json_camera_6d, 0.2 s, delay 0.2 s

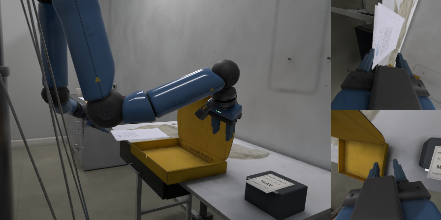R 186 73 792, 12 76 64, 70 39 -59, 40. L -308 85 1358, 80 45 40, 47 -88 4, 62. Base. Camera 1087, 4 -99 -15
{"right": {"position": [0.186, 0.073, 0.792], "rotation": [0.700, -0.522, 0.487, 0.704, 0.388, -0.595], "gripper": 0.040}, "left": {"position": [-0.308, 0.085, 1.358], "rotation": [-0.370, -0.158, 0.915, 0.472, -0.881, 0.039], "gripper": 0.062}, "base": [0.000, 0.000, 0.000]}

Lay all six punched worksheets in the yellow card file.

{"right": {"position": [0.186, 0.073, 0.792], "rotation": [0.700, -0.522, 0.487, 0.703, 0.389, -0.595], "gripper": 0.040}, "left": {"position": [-0.309, 0.116, 1.363], "rotation": [-0.362, -0.159, 0.919, 0.474, -0.880, 0.034], "gripper": 0.062}, "base": [0.000, 0.000, 0.000]}
